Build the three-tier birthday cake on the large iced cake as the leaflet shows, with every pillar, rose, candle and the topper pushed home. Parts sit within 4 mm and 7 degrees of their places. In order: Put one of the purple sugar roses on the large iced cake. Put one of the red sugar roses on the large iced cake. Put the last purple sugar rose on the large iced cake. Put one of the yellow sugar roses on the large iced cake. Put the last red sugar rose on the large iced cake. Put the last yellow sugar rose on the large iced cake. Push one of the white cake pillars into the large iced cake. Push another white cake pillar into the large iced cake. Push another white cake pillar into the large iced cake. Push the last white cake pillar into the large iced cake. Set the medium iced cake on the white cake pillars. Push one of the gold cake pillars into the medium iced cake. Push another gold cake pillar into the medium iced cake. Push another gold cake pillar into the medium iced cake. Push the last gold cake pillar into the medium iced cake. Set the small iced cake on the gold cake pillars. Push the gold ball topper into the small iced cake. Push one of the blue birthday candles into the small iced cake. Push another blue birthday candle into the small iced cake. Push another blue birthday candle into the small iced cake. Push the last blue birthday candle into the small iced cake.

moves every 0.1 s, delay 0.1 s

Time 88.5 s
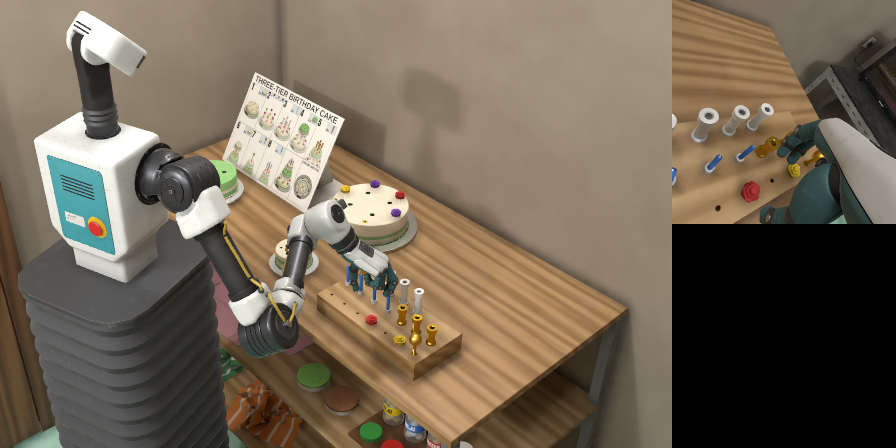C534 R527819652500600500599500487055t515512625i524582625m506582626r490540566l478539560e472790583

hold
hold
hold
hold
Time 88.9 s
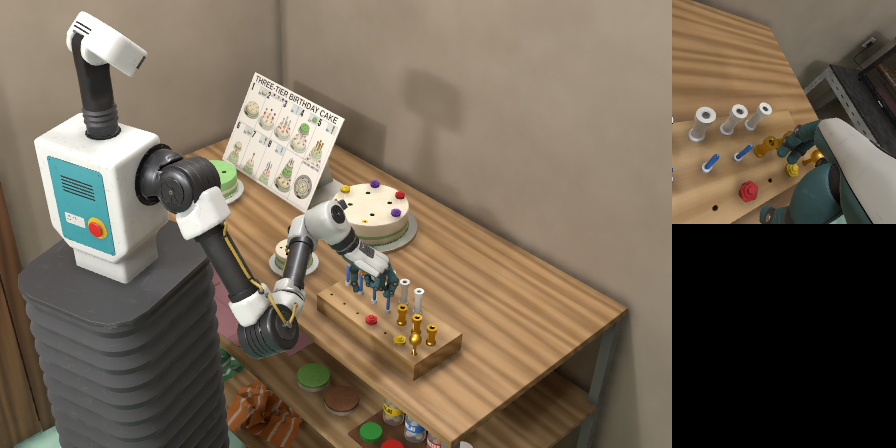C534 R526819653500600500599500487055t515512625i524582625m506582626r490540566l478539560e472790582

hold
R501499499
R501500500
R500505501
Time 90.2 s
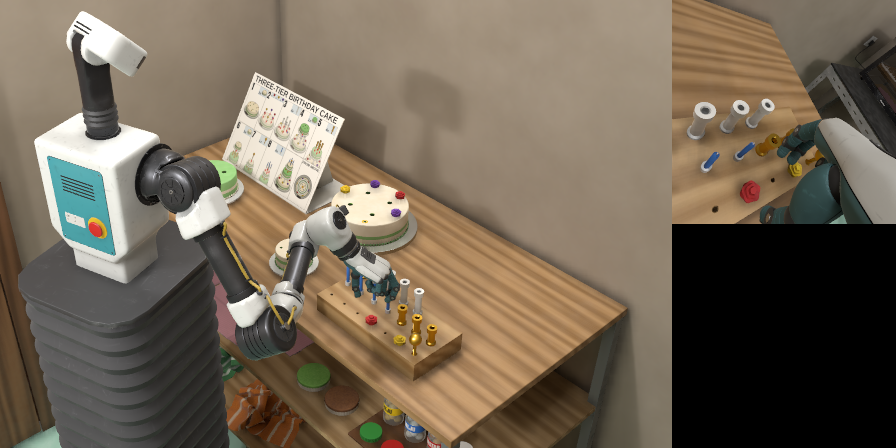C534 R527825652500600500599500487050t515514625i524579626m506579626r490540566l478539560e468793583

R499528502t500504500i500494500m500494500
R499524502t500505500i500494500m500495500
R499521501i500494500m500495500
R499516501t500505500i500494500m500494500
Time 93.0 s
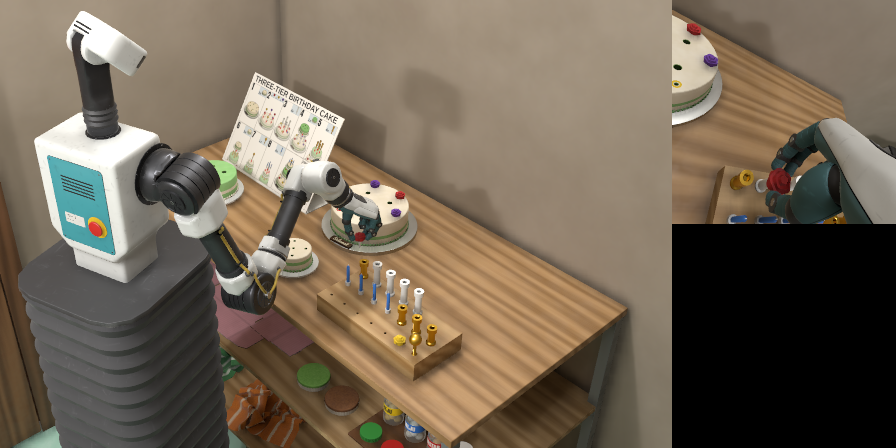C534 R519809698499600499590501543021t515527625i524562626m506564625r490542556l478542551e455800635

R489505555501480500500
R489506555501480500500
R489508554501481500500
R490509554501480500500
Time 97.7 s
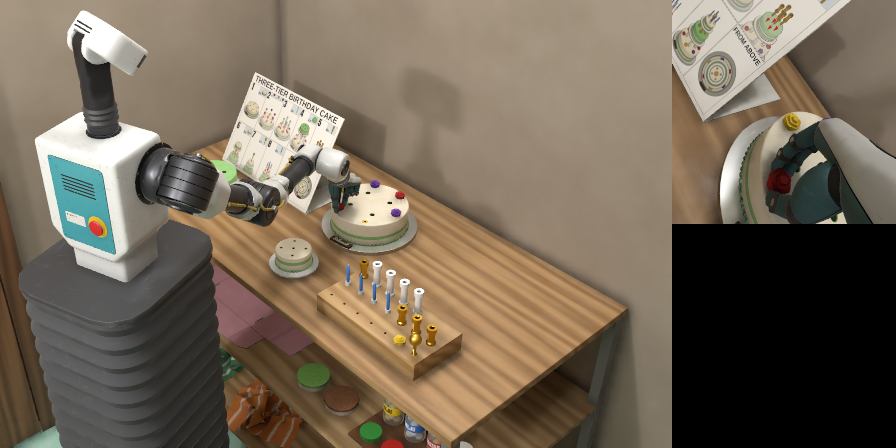C534 R506834764498600501530500595021t515527625i524562626m506564625r490542556l478542551e458774674

R498497499t500503500i500498500m500499500
Rt500499500i500501500m500501500r500499500
Rt500497500i500503500m500503500r500499500
Rt500495500i500505500m500505500
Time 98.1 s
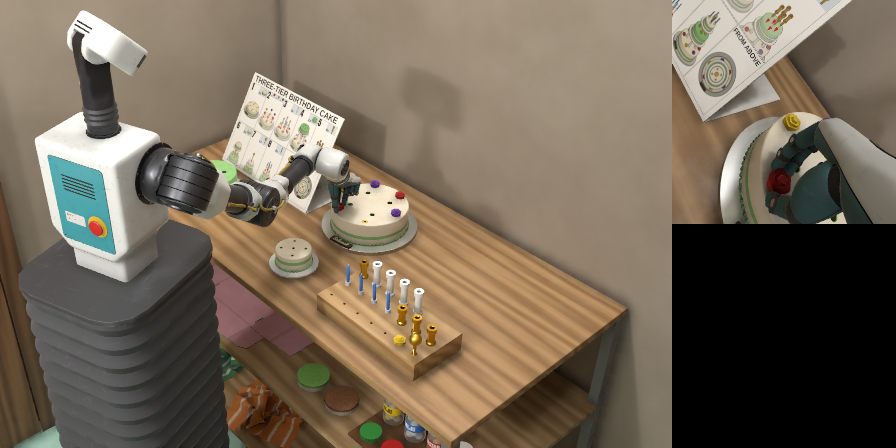C534 R506834764498600501530500595024t515526625i524563626m506565625r490542556l478541551e457774674

R499498500t500494500i500510500m500508500r500500503l500499503
Rt500497500i500507500m500505500r500499504
Rr500499507l501498506
R499498499t500501500l500499504
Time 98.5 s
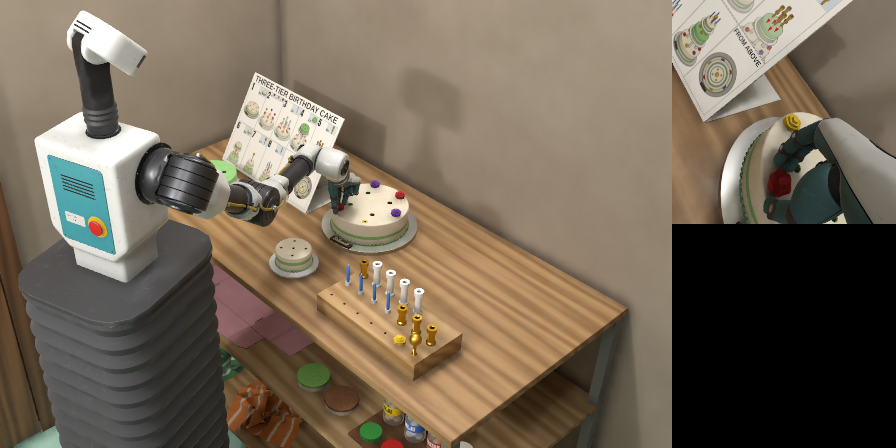C534 R506834764498600501530500595037t515521625i524572626m506572625r490541560l478540554e457774674

R499492499t500503500i500498500m500498500r500500504l500500502
R499481499r500500502l500500502
R501475490500496500500m500499500r500500502
R505478474500491500500
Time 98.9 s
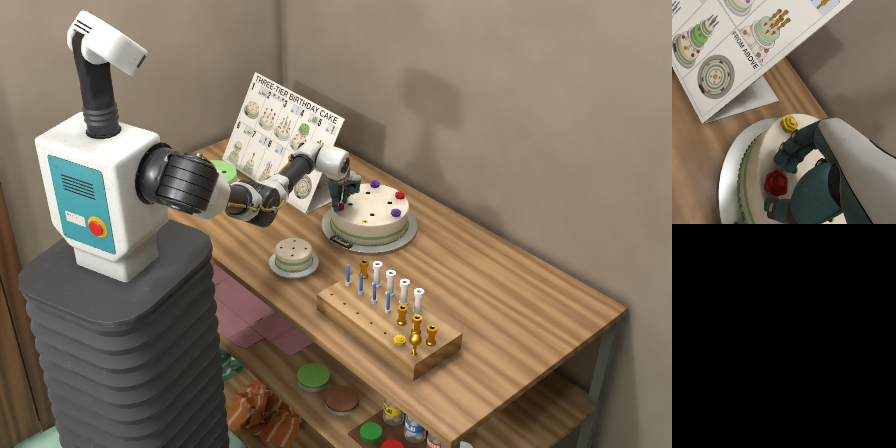C534 R506831764498600501530500595033t515523625i524571626m506570625r490540565l478540557e457774674

R511485457500486500500l501500501
R513489448500482500500l501500501
R514491445500480500500
R514492444500480500500
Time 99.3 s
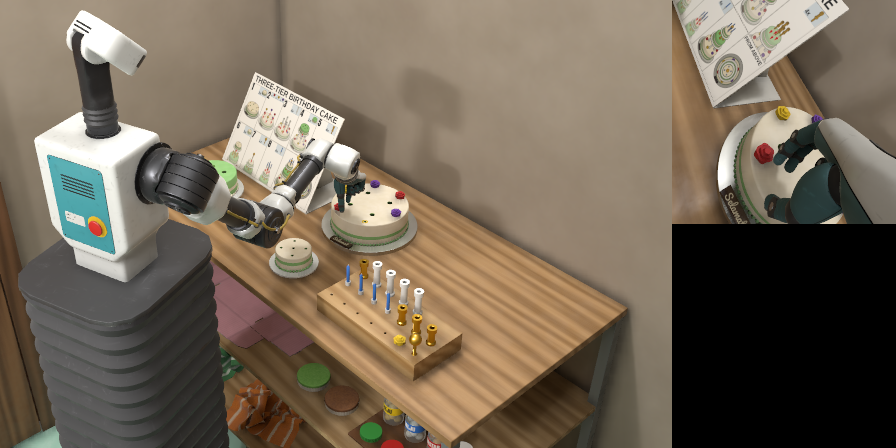C534 R511824747499600501510499599032t515523625i524570626m506570625r490540566l479539559e464786658

R514493444500481500500
R514494444500480500500
R514494444500480501500
R515494444500480501500
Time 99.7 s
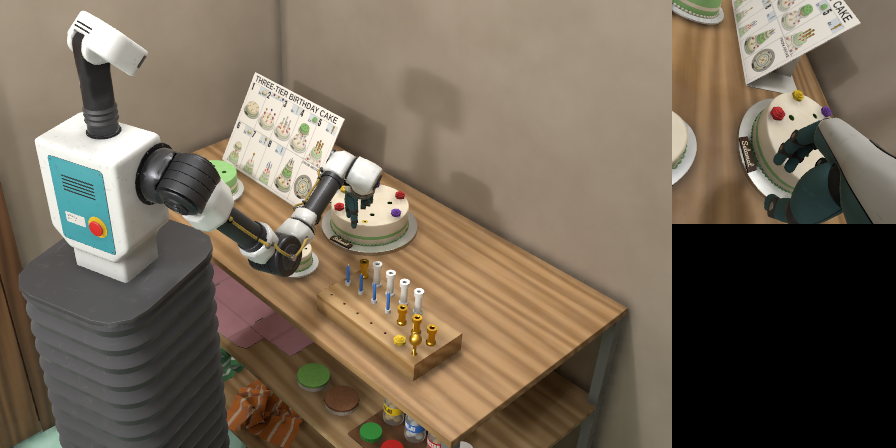C534 R517822725499600501484499599032t515523625i524570626m506570625r490540566l479539559e476790639

R515495443500481500500
R515496444500481500500
R514496443499480500500
R514496444500480501500
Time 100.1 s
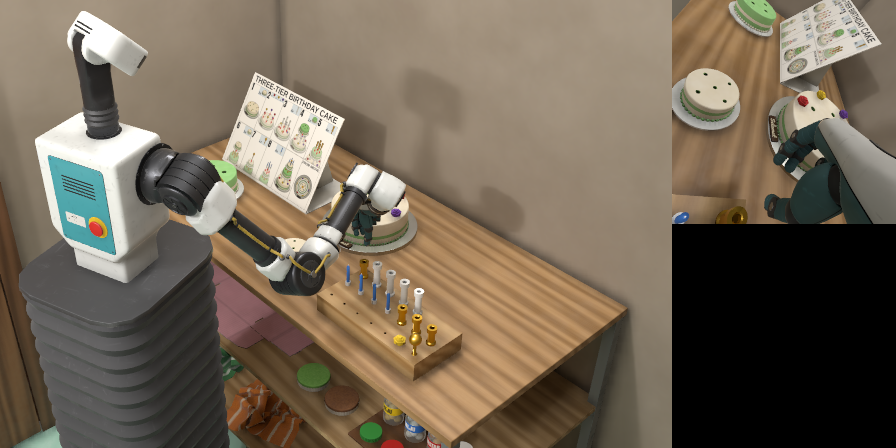C534 R524821702499600500458499591032t515524625i524570626m506570625r490540566l479539559e488785619

R515496444500480501500
R515496443500481500500
R515497444500481500500
R514498444500481500500
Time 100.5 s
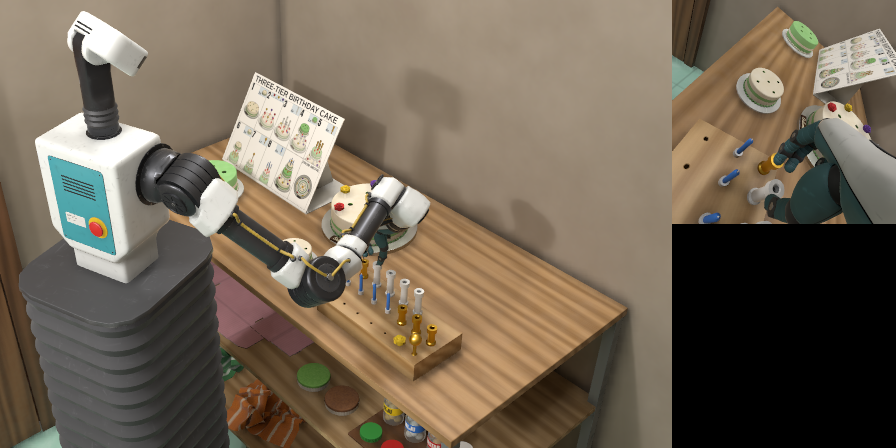C534 R530820680500600500435499576032t515524625i524570626m506570625r490540566l479539559e498774602

R514498445500481500500
R514498445499481500500
R514499446499481500500
R513499448500482500500
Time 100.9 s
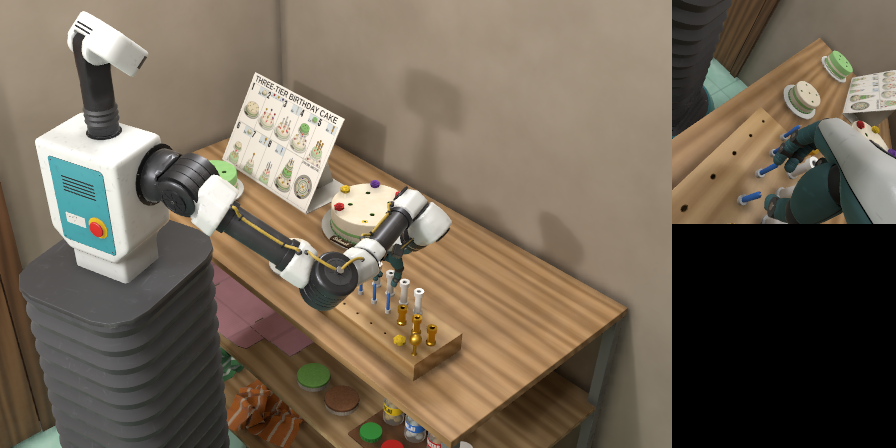C534 R537820658500600500417500556032t515524625i524570626m506570625r490540566l479539559e503764591

R512500454500484500500
R510501459499486500500
R507503467499488500500
R505504474500491499500
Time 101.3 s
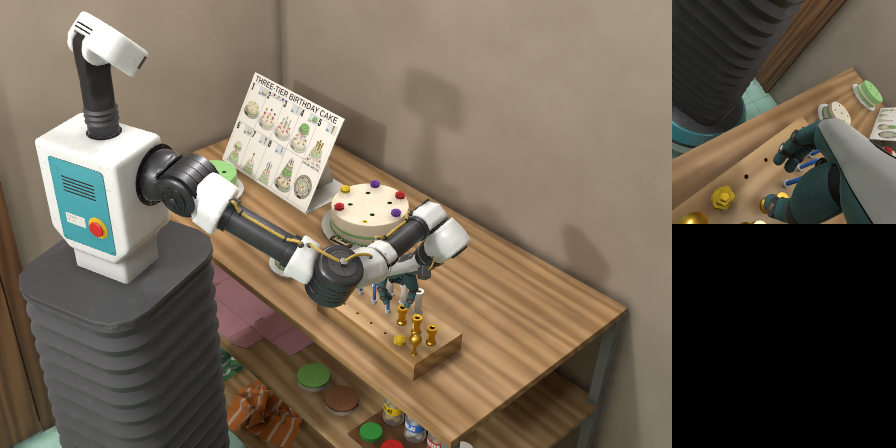C534 R542820640499600500407499537032t515524625i524570626m506570625r490540566l479539559e504758587

R503504484500494500500
R501502492
hold
hold
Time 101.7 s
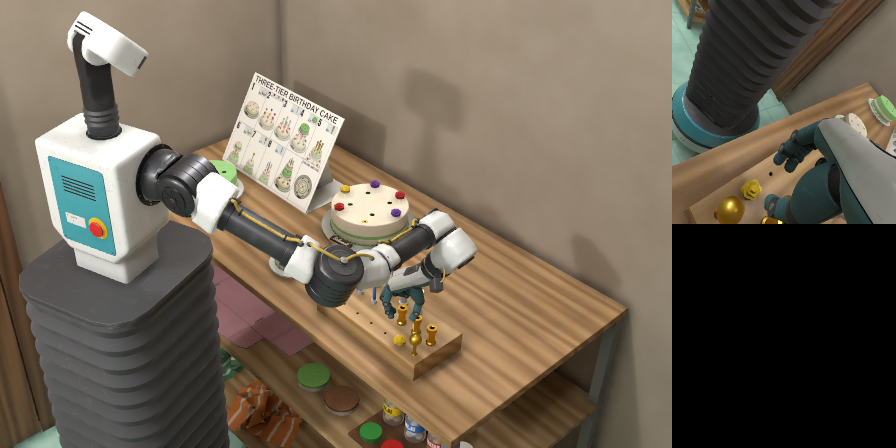C534 R544822634499600500405499530032t515524625i524570626m506570625r490540566l479539559e504758587

hold
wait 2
R499498502
hold
hold
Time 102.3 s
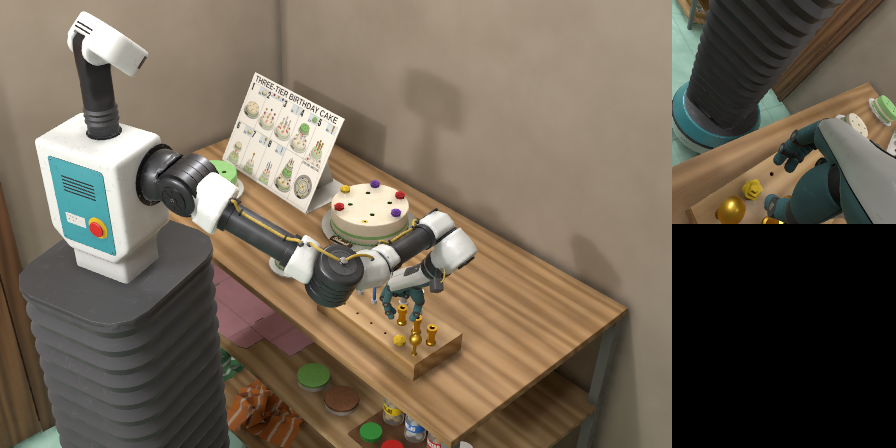C534 R544822634499600500405499530032t515524625i524570626m506570625r490540566l479539559e504758588

hold
R498512500
R497525500
R496531501
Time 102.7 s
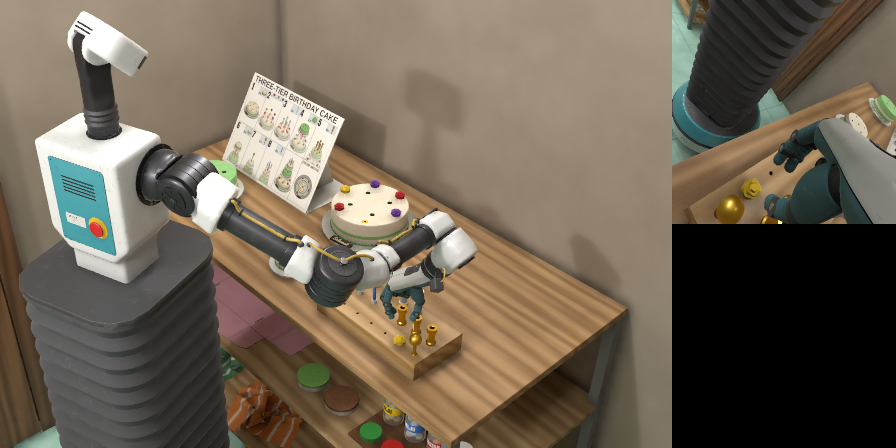C534 R544824634500600500405499530032t515524625i524570626m506570625r490540566l479539559e504760588

R497528501
R498524500
R498520500
R498515500
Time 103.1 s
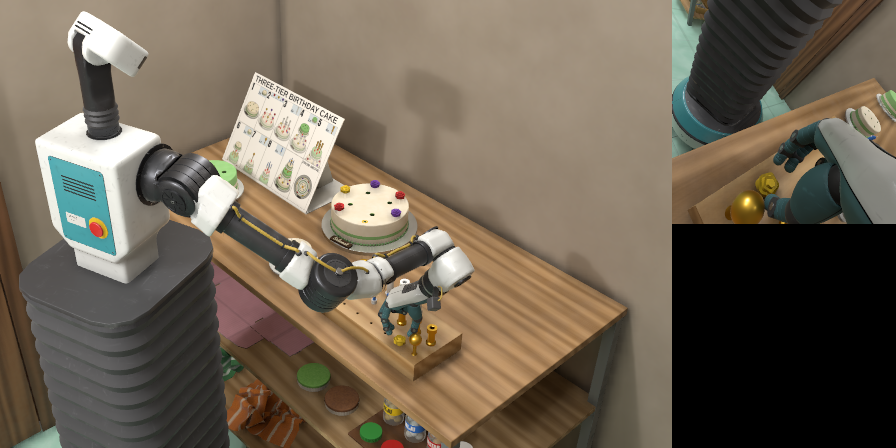C534 R543837634499600500405499530032t515524625i524570626m506570625r490540566l479539559e500769596

R498510500
R498504500
hold
hold
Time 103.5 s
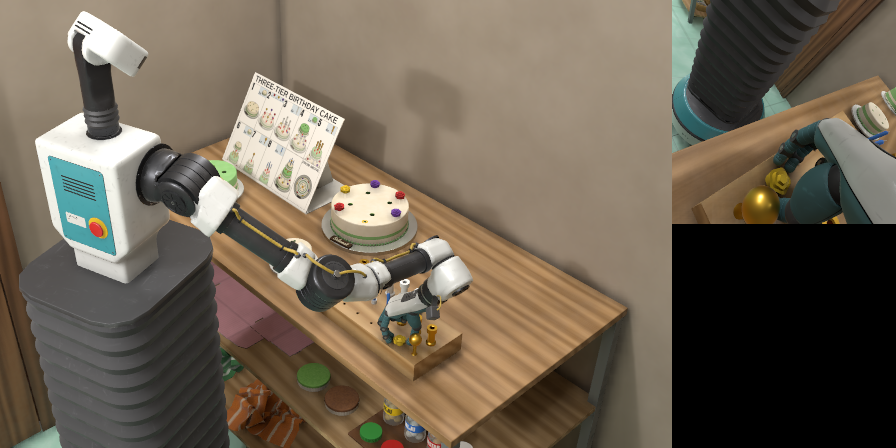C534 R543841634499600500405499530032t515524625i524570626m506570625r490540566l479539559e500771598

R499498500500500499500t500506500i500492500m500495500
hold
Rt500506500i500492499m500495500
Rt500501500i500497499m500495500
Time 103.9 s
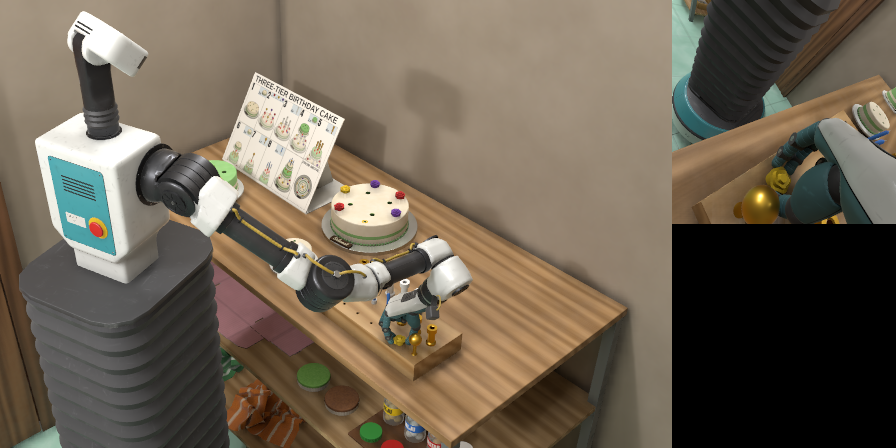C534 R543841634500600500405500530023t514527625i524565626m506566626r490540566l479539559e500771597

Rt501501499m500494500
Rt501507498i499495499m500499499
Rt501513497i499494498m500499498r500500498l500500498
R498494500t501511498i499495499r500500497
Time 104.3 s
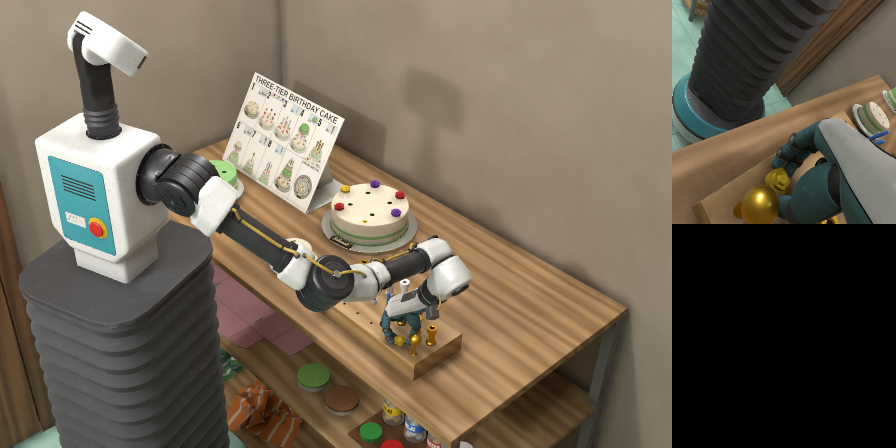C534 R543841634500600500405500530022t514527625i524564626m506565625r490540566l479539559e500771597

R498485500t501509498r500500497l500500497
R499474500i499494498m500497499r500500497
R499465502500501500500m500496499r500500497l501501498
R497457508500503500500r500500497l501501498
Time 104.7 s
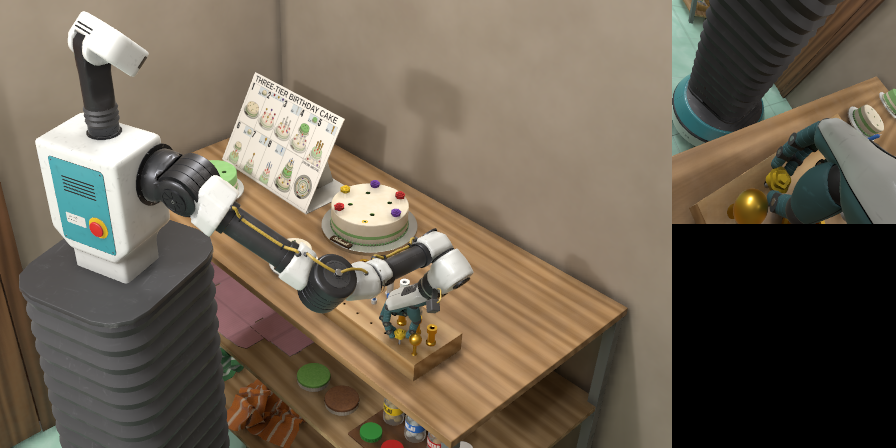C534 R543835634500600500405500530022t514528625i525564626m506565625r490540562l479539556e501768594

R495452518500506500500t502509498l500501498
R494455530500510500500t502510498r500501498l500501498
R493462541500514500500t502511498i499493499r500501498
R491471550500517501500r500501498l500501498
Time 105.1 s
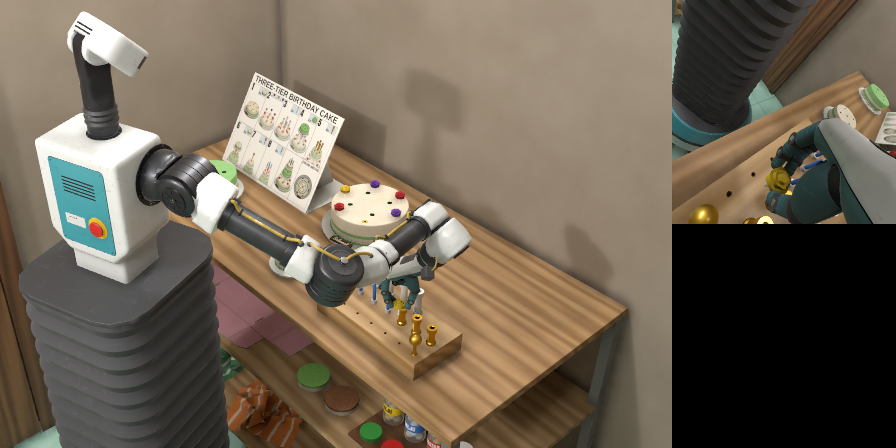C534 R542818643501600500408501539022t514528625i525564626m506565625r490541559l479541553e504758587

R490480555500519501500i498493498r500501498
R490488556501520500500
R491492557501520499500
R490496556500520500500r499501499l500500499
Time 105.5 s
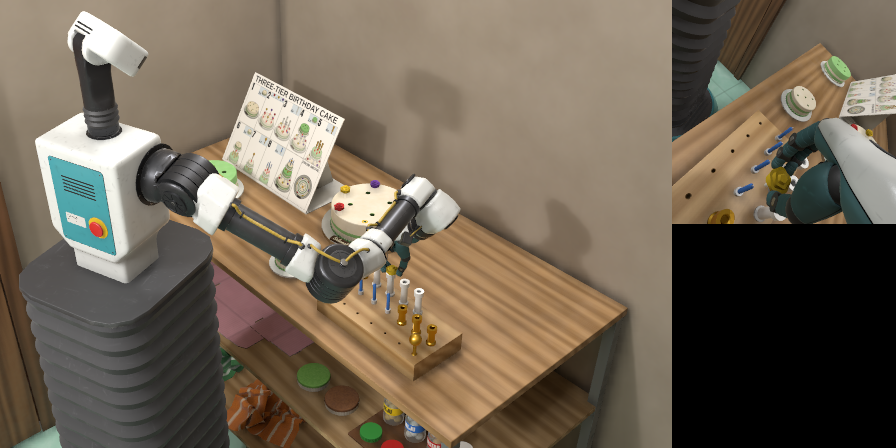C534 R538810667500600500424500565021t514528625i524564626m506565625r490542557l478542552e503765597

R490499556500520500500
R490502557500520499500
R490503557500520499500
R490505557500520499500
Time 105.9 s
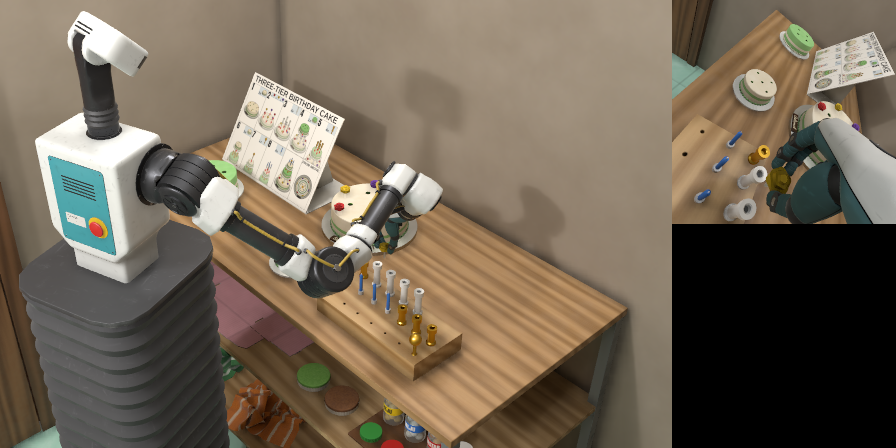C534 R534811690500600499444500583021t514528625i524564626m506565625r490543556l478542551e497776614

R490507556500520499500
R490509556501520499500
R490510555501520499500
R491512556500520499500
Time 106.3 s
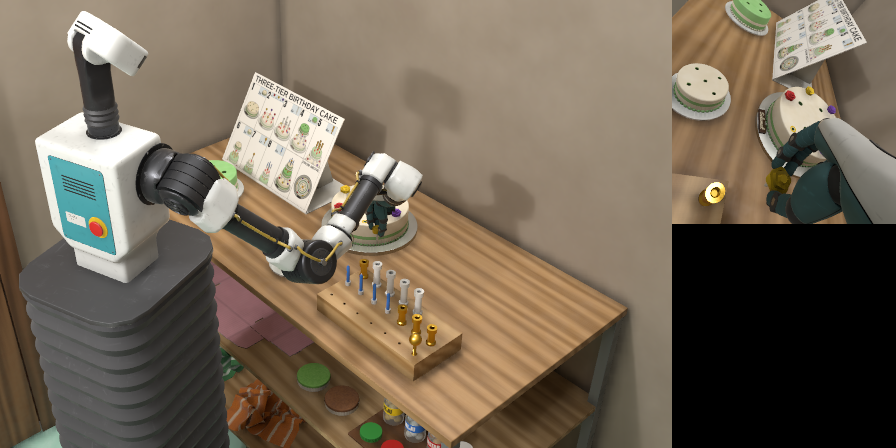C534 R531814710500600500466500594021t514528625i524564626m506565625r490543556l478542551e490782629

R491513555500519499500
R490513553500519499500
R491513549500518499500
R492512543500515499500
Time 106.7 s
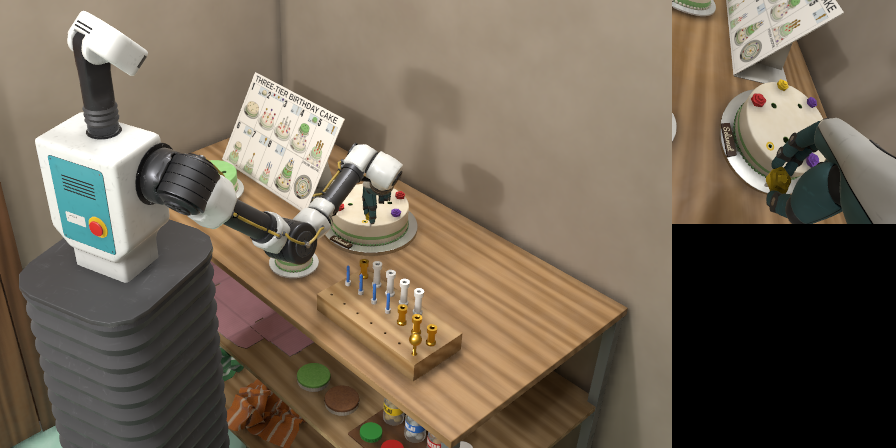C534 R527820732499600499492500600021t514528625i524564626m506565625r490543556l478542551e479783649

R494512536500513499500
R495511528500511499500
R496509520500508499500
R497506513500505499500
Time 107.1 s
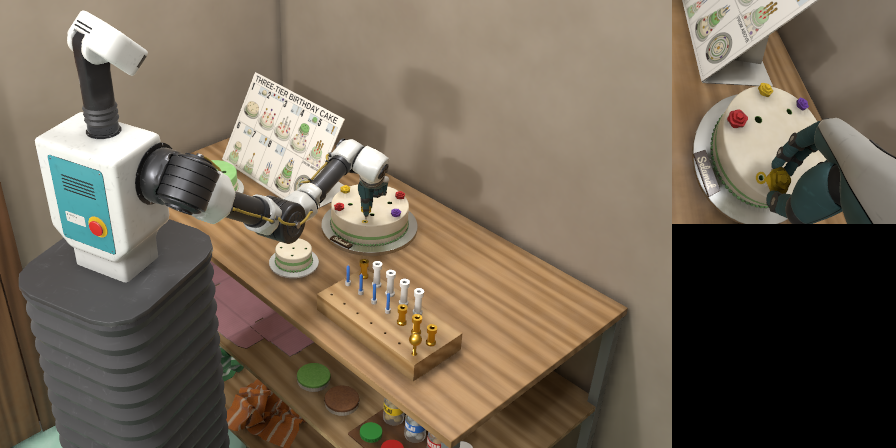C534 R525824746499600499509501600021t514528625i524564626m506565625r490543556l478542551e472778662

R498502506
R498500500500501499500
hold
hold
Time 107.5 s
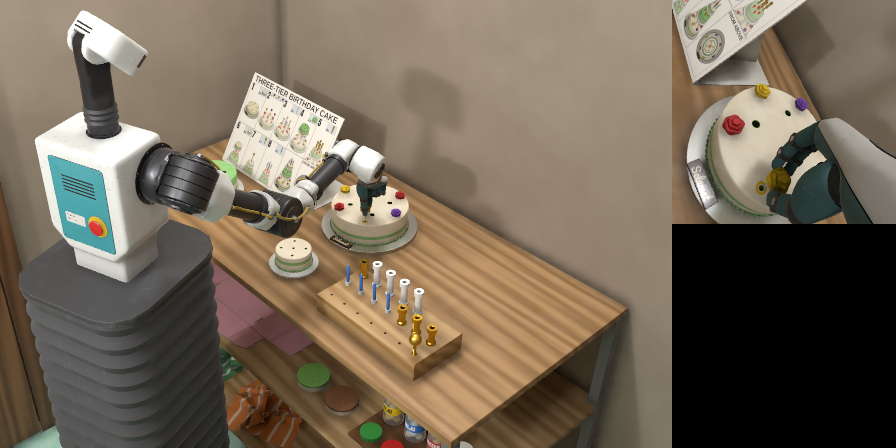C534 R524826749500600499513501599021t514528625i524564626m506565625r490543556l478542551e471776665

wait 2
R499499499
hold
R500498498t503511497m500496498
hold
R499498499
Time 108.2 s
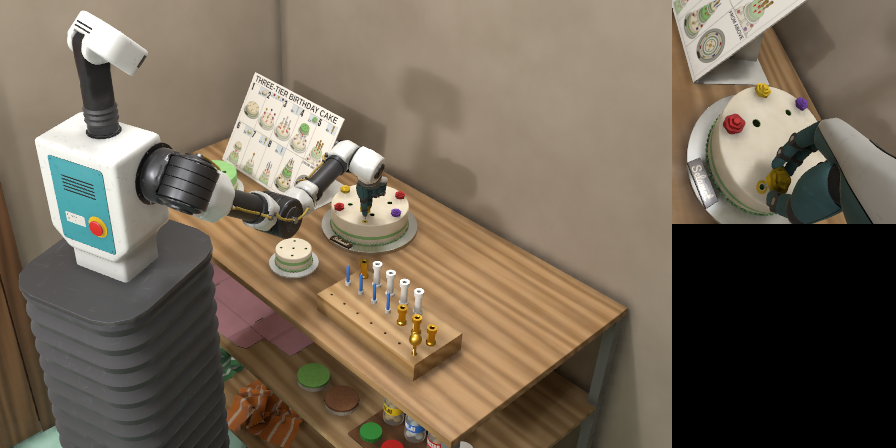C534 R525826749500600499513501599021t515528625i524564626m506564625r490543556l478542551e471776665

hold
hold
R498499500500500502500
R498500500499500504500
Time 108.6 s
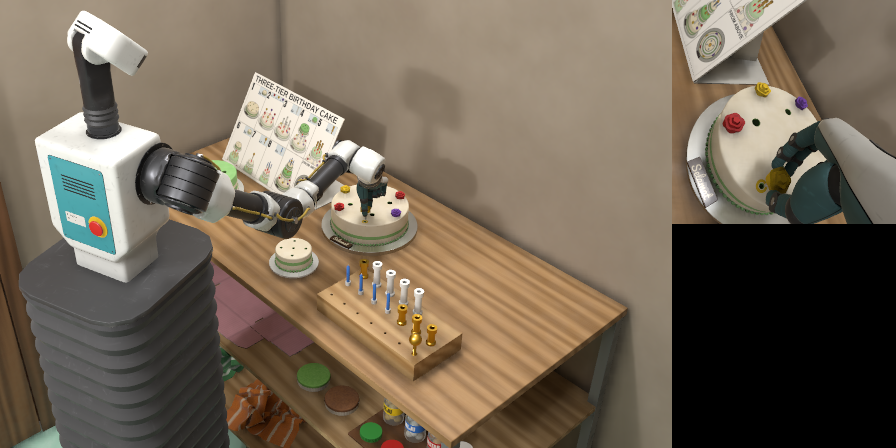C534 R524826749500600499513501599021t515528625i524564626m506564625r490543556l478542551e471776665

R498501499
R499501499
R498504499
R498506499
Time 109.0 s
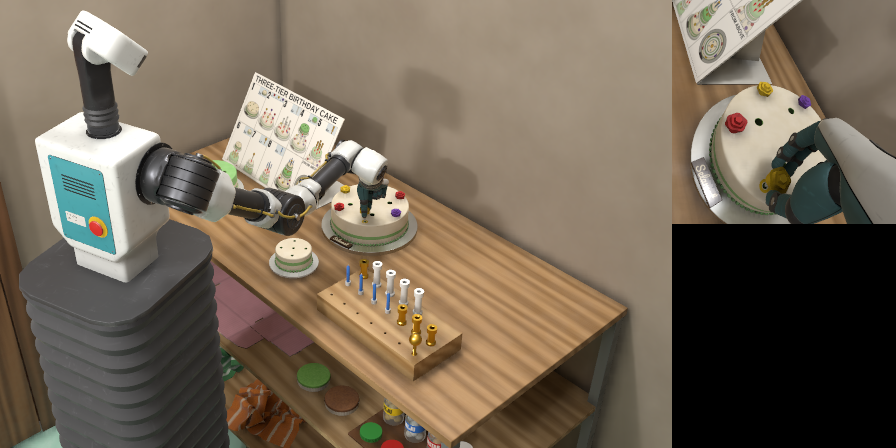C534 R524827748497600498513502599021t515528625i524564626m506564625r490543556l478542551e472774666

hold
hold
R499498500
Rt501511497m500497499
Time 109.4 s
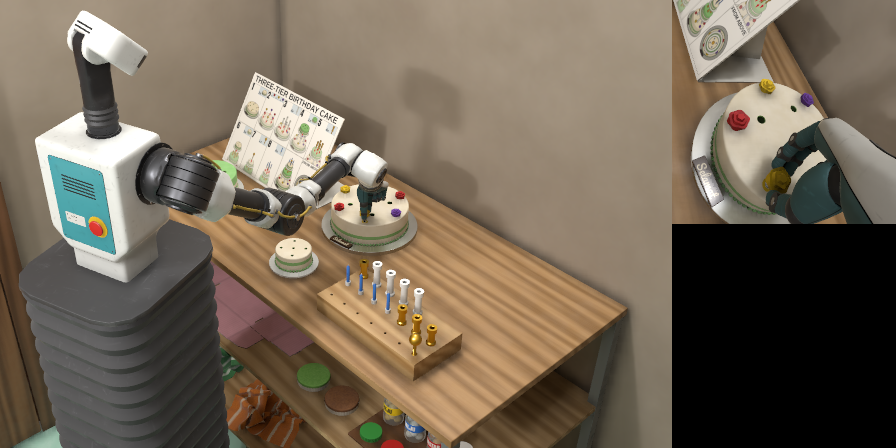C534 R524829748497600498513502599021t515528625i524564626m506564625r490543556l478542551e472774666

hold
R498503499
R498512499
R498515499
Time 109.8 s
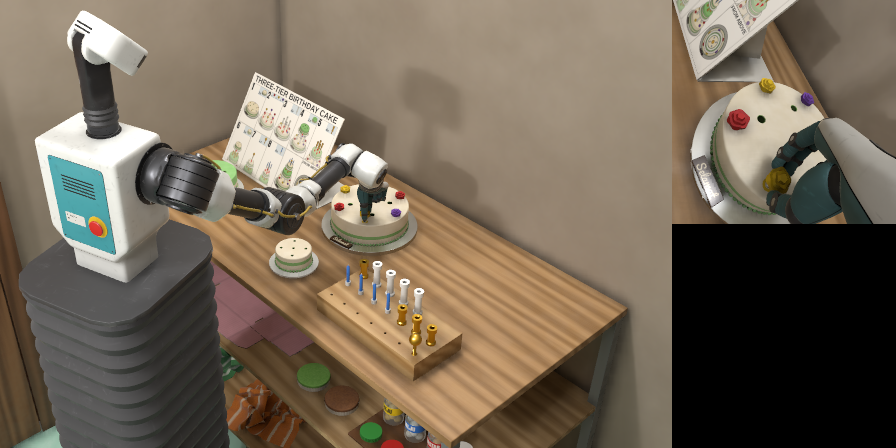C534 R524831748497600498513502599021t514528624i524564626m506565625r490543556l478542551e472774666

hold
hold
hold
Rt501506499i500497499m500498500
Rt500499500i500499500m500499500
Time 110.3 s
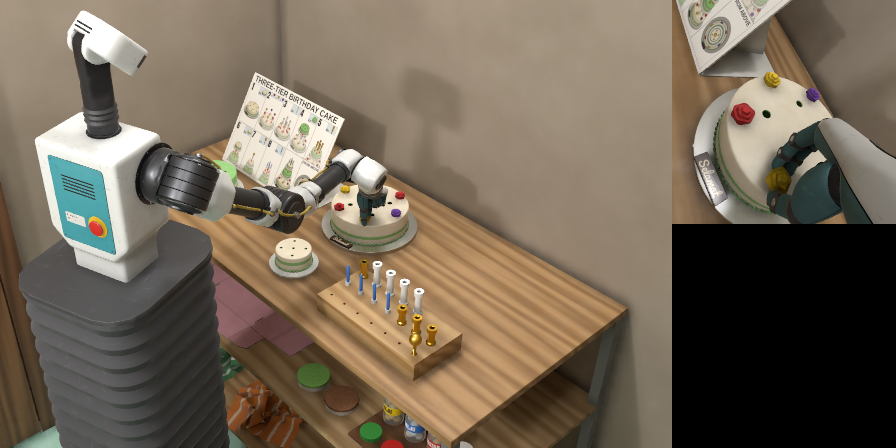C534 R524834748497600498513502599022t514528624i524564626m506565625r490543556l478542551e472774667

R499497500t500498500i500502500m500502500
Rt500496500i500504500m500504500
Rt501494500i500509500m500508500r500499502l500499501
Rt501496500i499507500m500505500r500499504l501497503
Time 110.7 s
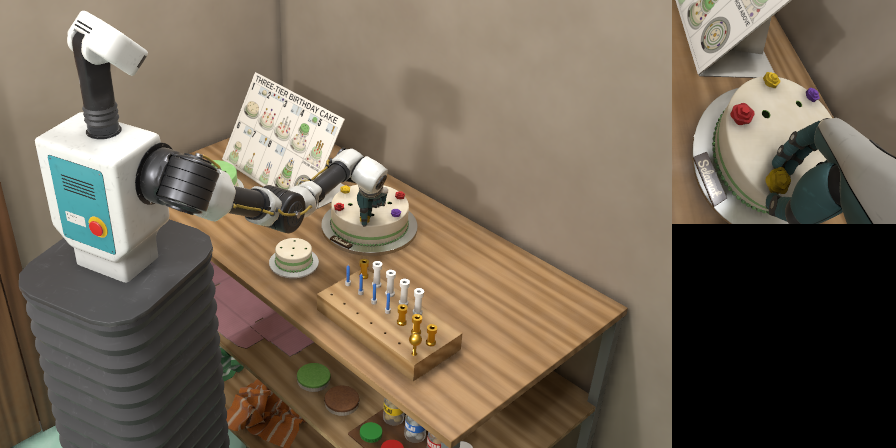C534 R524834749497600498513502599028t514524625i524567626m506568625r490543556l478542551e472773667

Ri499503500l500499504
Rr500499506l501499503
Rl500501504
Rr500499505l501499504
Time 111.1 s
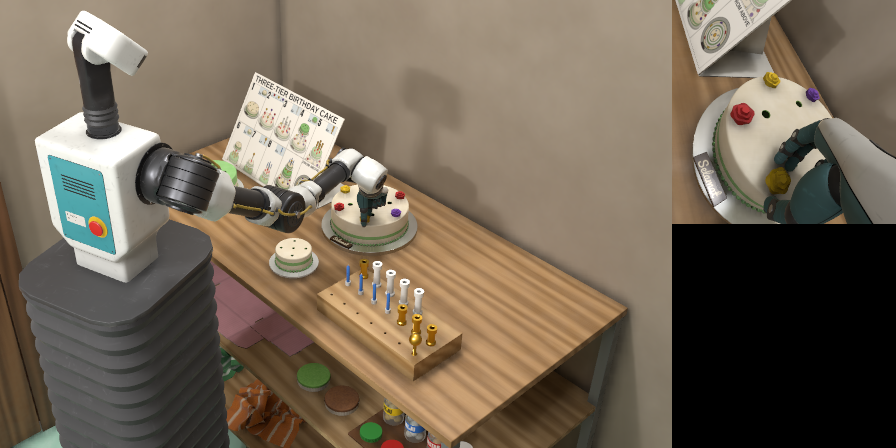C534 R524834749497600498513502599036t515521625i523572626m506572625r490541563l478540556e472773667

R498497499r500500502l501499504
Rr500500501l500500502
Rl500500501
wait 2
R498487499t500499500i500502500m500502500
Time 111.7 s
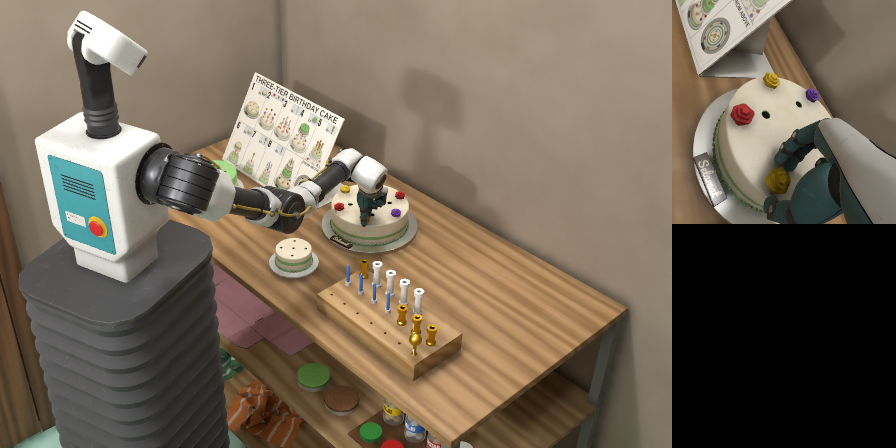C534 R524833749497600498513502599036t515521625i523572626m506572625r490540566l478539559e472774667

R499475496500501500500
R501472483499505498500
R502477468498510496500
R503482454496515495500
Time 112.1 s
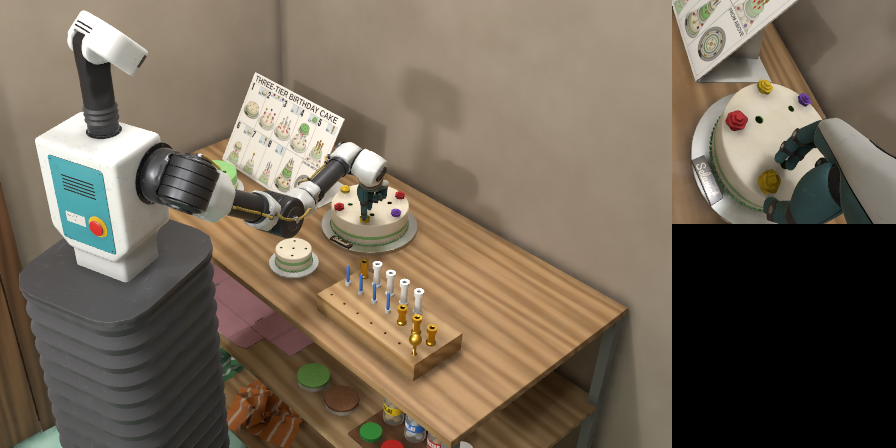C534 R525827747498600498515502599038t515521625i523574626m506574625r490540566l478539560e471777664

R505483447496517495500
R506485443495519494500
R507486441495519494500
R506487442494519494500
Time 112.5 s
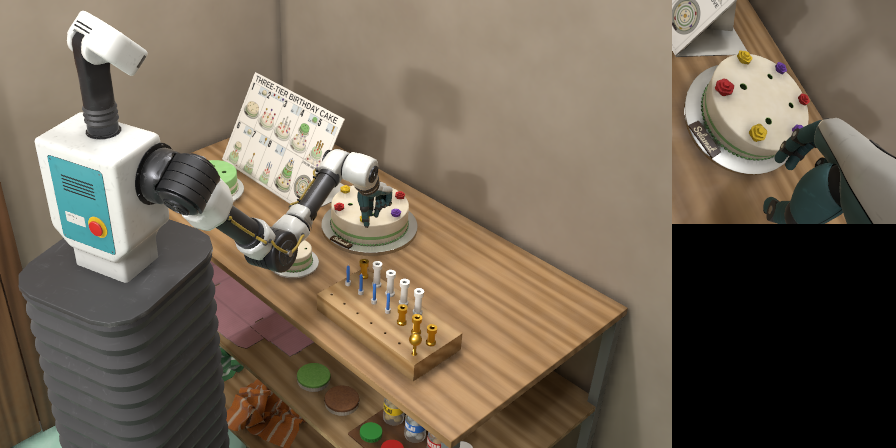C534 R527820726504600493537505593039t515520625i523574626m506574625r490540566l478539560e468790648

R506488441494519494500
R506489441494520493500
R507489441495520493500
R507490441495520493500
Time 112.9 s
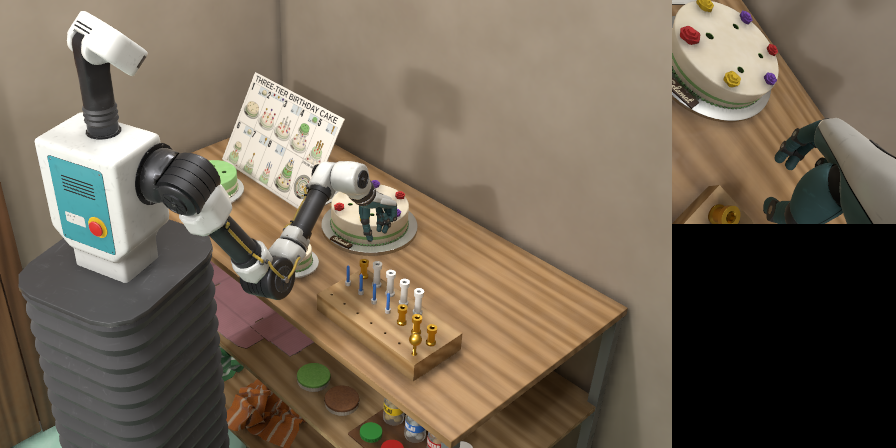C534 R531815700511598484563506577039t515520625i523574626m506574625r490540566l478539560e467798628

R507491441494519494500
R507493442494519494500
R507493444495518494500
R506495451495517494500
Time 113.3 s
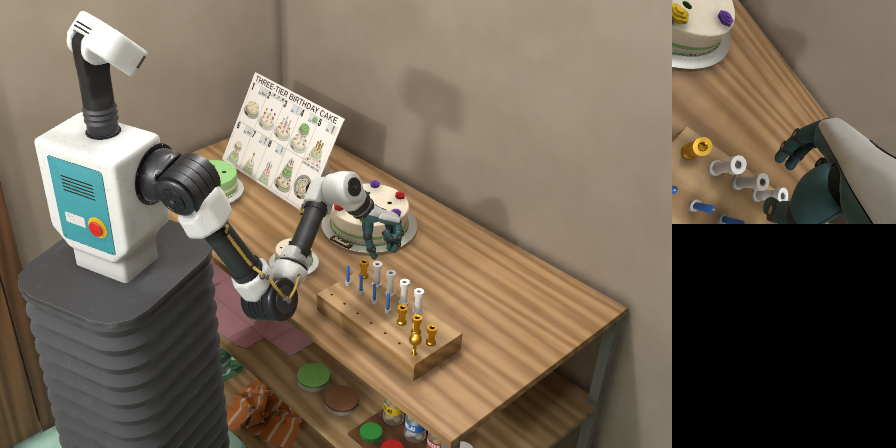C534 R535812676514596474582504557039t515520625i523574626m506574625r490540566l478539560e471797610

R505497457496515495500
R504500466496512496500
R503503474497508497500
R501504484498505499500
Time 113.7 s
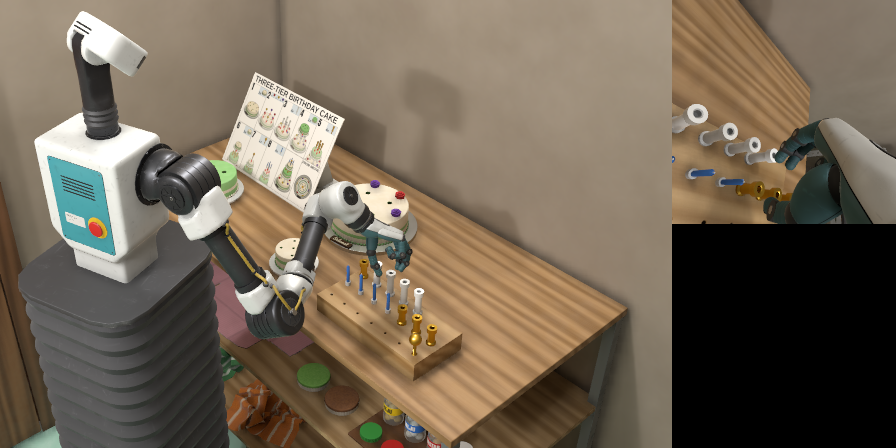C534 R537812660515593467591500541039t515520625i523574626m506574625r490540566l478539560e474794597

hold
hold
hold
hold
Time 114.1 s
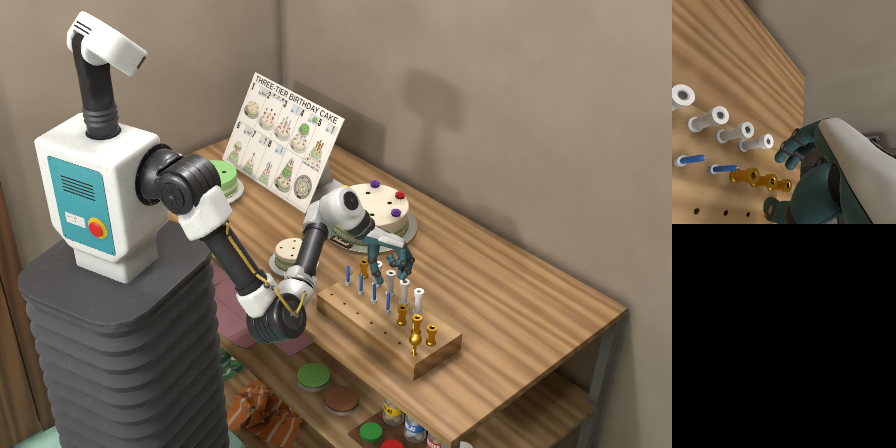C534 R537813657514593466592500538039t515520625i523574626m506574625r490540566l478539560e475793596

hold
R500499501
R500500502
hold
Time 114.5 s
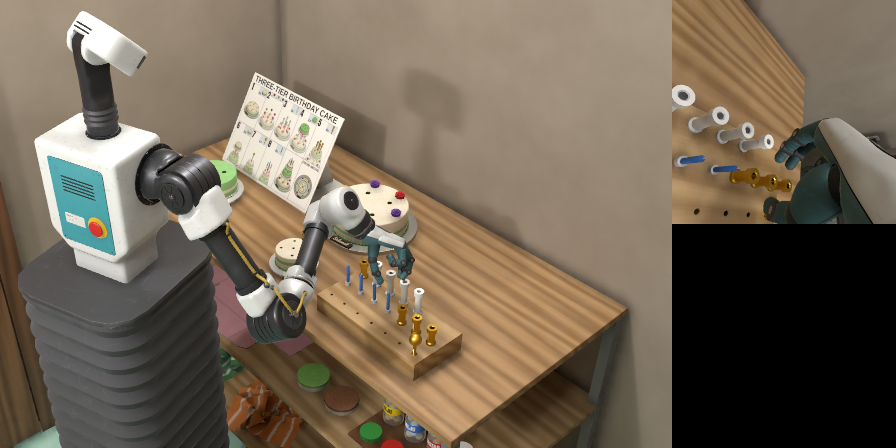C534 R538813657514593466592500538039t515520625i523574626m506574625r490540566l478539560e475793596

R499499501
hold
hold
B502501503
B509504514
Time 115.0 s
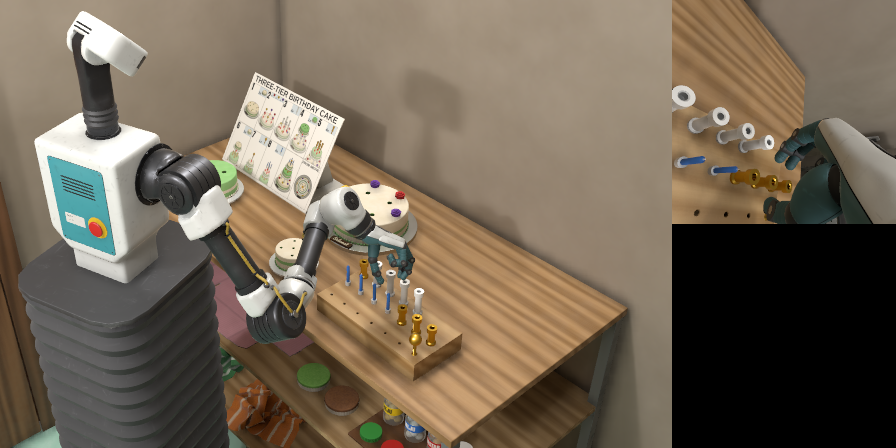C534 R538813657514593466592500538039t515520625i523574626m506574625r490540566l478539560e475793596

B519509532
B528513547
B531515553
B528513548
